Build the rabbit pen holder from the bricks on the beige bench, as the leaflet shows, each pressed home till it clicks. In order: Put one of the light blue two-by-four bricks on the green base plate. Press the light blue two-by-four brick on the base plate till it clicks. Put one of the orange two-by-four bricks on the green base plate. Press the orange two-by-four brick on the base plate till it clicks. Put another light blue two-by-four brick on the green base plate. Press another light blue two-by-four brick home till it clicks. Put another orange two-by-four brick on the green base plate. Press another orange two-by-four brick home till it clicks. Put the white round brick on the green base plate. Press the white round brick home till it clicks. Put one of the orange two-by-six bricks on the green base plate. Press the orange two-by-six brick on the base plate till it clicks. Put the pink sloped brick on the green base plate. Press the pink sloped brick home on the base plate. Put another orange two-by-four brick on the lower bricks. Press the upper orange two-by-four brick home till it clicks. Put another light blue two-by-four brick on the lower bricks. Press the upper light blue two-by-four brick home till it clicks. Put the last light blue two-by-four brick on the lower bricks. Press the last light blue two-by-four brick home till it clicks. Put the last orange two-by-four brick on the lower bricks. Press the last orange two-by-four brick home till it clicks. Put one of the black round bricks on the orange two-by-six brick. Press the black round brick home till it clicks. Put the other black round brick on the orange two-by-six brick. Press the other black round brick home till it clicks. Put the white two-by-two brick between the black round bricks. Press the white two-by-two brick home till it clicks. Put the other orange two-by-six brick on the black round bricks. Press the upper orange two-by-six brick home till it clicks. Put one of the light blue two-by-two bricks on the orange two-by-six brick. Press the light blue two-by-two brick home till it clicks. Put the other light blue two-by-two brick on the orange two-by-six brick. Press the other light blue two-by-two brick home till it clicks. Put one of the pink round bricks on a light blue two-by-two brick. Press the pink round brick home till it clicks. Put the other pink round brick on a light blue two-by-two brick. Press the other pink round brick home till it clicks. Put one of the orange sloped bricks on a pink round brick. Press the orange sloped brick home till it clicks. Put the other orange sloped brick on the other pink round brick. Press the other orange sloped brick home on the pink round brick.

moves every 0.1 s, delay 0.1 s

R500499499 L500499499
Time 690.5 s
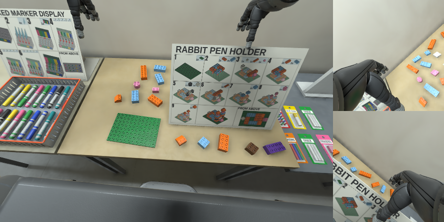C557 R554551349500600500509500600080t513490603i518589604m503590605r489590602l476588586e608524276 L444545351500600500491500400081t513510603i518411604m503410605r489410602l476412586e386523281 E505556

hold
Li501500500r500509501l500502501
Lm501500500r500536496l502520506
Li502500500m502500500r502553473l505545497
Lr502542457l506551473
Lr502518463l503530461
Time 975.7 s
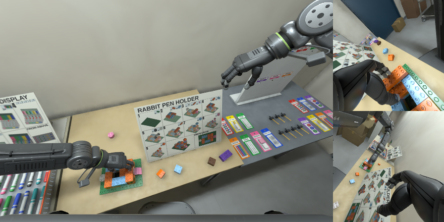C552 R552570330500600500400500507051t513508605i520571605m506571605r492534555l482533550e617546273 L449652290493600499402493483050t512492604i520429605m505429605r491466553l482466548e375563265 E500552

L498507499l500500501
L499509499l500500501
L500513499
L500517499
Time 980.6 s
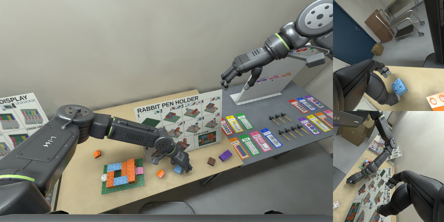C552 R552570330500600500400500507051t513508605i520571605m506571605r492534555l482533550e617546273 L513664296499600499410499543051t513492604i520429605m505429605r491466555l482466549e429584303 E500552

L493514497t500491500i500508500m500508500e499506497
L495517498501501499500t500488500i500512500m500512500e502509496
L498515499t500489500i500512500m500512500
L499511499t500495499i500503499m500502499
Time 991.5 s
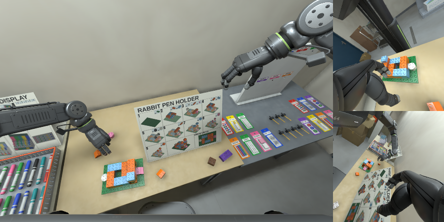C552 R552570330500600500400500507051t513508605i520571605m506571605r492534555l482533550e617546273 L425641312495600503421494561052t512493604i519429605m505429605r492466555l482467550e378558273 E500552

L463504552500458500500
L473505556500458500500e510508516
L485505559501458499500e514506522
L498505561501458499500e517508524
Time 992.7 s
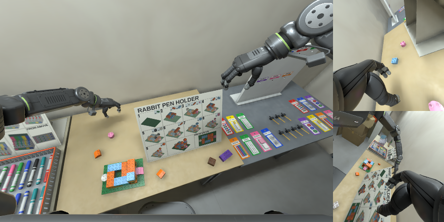C552 R552570330500600500400500507051t513508605i520571605m506571605r492534555l482533550e617546273 L427647363498600496430495429052t512493604i519429605m505429605r492466555l482467550e393560291 E500552

L536501521503478499500e551474535
Le531483519
L506498502502496500500
hold
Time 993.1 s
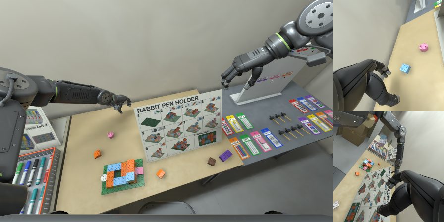C552 R552570330500600500400500507051t513508605i520571605m506571605r492534555l482533550e616546272 L439648372499600497455497411052t512493604i519429605m505429605r492466555l482467550e407552302 E500552

hold
hold
L509503503500496500500
L517507506500492500500e519507509
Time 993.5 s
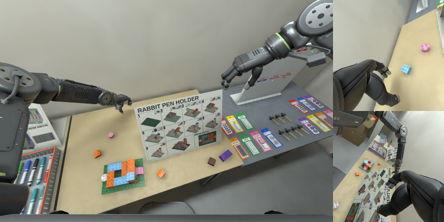C552 R552570330500600500400500507051t513508605i520571605m506571605r492534555l482533550e617546273 L440648372500600499456499410052t512493604i519429605m505429605r492466555l482467550e410551304 E500552

L526512510500486500500e513524505
L534516515501478500500e512544503
L536521519502472500500e517553500
L531525519503471500500
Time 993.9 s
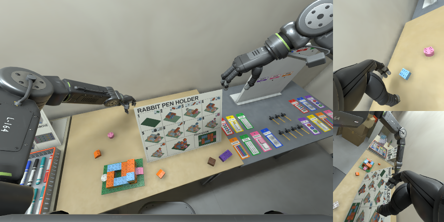C552 R552570330500600500400500507051t513508605i520571605m506571605r492534555l482533550e617546273 L448652375500600497467497406052t512493604i519429605m505429605r492466555l482467550e413557305 E500552

L524528514503476500500
L514526507502485500500
L507520502502492500500
hold
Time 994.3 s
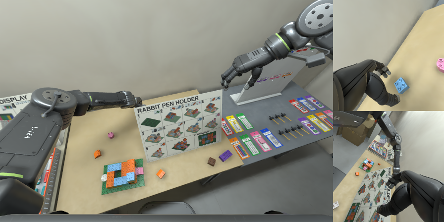C552 R552570330500600500400500507051t513508605i520571605m506571605r492534555l482533550e617546272 L456661380500600499494499400052t512493604i519429605m505429605r492466555l482467550e422571306 E500552

hold
hold
hold
hold
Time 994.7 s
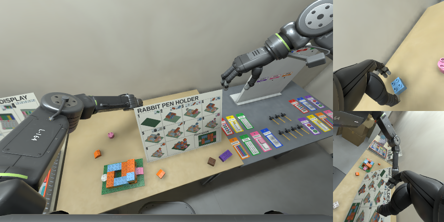C552 R552570330500600500400500507051t513508605i520571605m506571605r492534555l482533550e617546273 L457664381500600500497500400052t512493604i519429605m505429605r492466555l482467550e424574306 E500552

L501504500500501500500
L503509501t500496500i500503500m500503500
L503515501500501501500t500490500i500509500m500508500
L501518500t500487500i500512500m500512500
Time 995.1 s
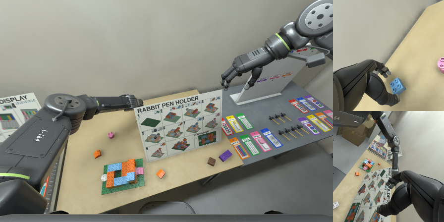C552 R552570330500600500400500507051t513508605i520571605m506571605r492534555l482533550e617546273 L458665381500600500496500400048t512491604i519430605m505431605r492466555l482467550e425575306 E500552

L500515500t500488500i500512500m500512500
L499511499t501491499i500504499m500504499
Lt502481495i499508498m500507497r500500498l500500498
Lt502479494l501500498
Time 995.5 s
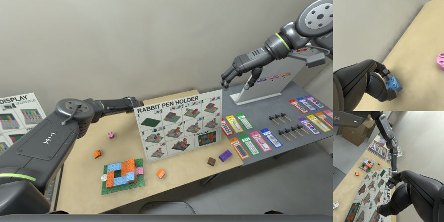C552 R552570330500600500400500507051t513508605i520571605m506571605r492534555l482533550e617546273 L458670382499600500496500400028t512481604i520441605m505441605r492466555l482467550e430580305 E500552

Lt502479494i499509498m500509498r500500498l501500498
Lt502479494i499510498r500500498l500500498
Lt503478493m499510497r500500498
Lt503476492i499511497r500500498
Lt503475491m499510496l500499499
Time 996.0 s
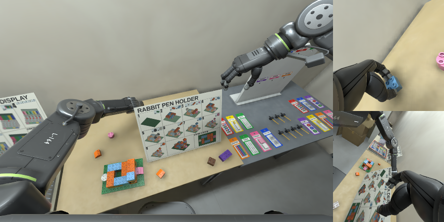C552 R552570330500600500400500507051t513508605i520571605m506571605r492534555l482533550e617546273 L458670382499600500496500400026t512480604i519442605m505441605r492466552l482467547e430580306 E500552

Lt503474491i499512497m500511496r500499498
L497496496500503499500t503473491l500499499
L494483492500508499500t504472490m500512496
L488473483500517500500t503472490i499514496l500500499
L480469471500527500500t503475490i499515496m499514495e445467492
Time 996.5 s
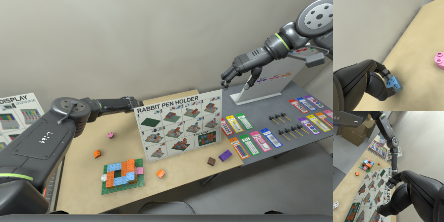C552 R552570330500600500400500507051t513508605i520571605m506571605r492534555l482533550e617546273 L457667381500600500491500400020t513475603i519443605m506443604r492465550l482466545e427578305 E500552

L477473463500533500500t504473489r499500499e445469487
L478479461500533499500t503482492m499510497r499499498l500499499e455472487
L481485463500532499500t499520507i501491503m500490505r500501505l501501504e468473490
L484489466499529499500e471484487
